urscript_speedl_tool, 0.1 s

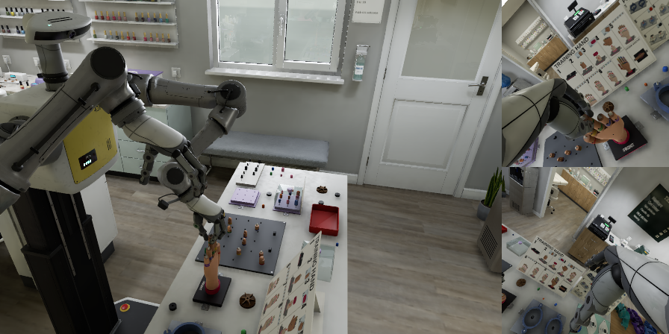R -155 379 608, 0 100 0, 97 0 -24, 104, tips 9 -10 133, 25 112 135, 7 113 135, -11 113 131. L -119 730 842, 1 100 4, -97 0 25, 7, tips 17 -38 134, 26 -59 135, 7 -64 135, -11 -46 62. Base. Camera 951, 1 49 87, 100 -1 0

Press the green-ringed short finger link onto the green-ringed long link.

speedl(in_tool([-0.001, -0.004, -0.001, 0.00, 0.00, 0.00]), a=5) # right
rq_move(0) # right
set_thumb([0.000, 0.000, 0.000]) # right
set_index([0.000, 0.000, 0.000]) # right
set_middle([0.000, 0.000, 0.000]) # right
set_ring([0.000, 0.000, 0.000]) # right
speedl(in_tool([-0.003, 0.005, 0.024, 0.00, 0.00, 0.00]), a=5) # left
rq_move(255) # left
set_thumb([0.000, 0.013, 0.005]) # left
set_index([0.002, -0.011, 0.003]) # left
set_middle([0.000, -0.009, 0.000]) # left
set_ring([0.000, 0.000, 0.000]) # left
set_base([0.000, 0.000, 0.00])
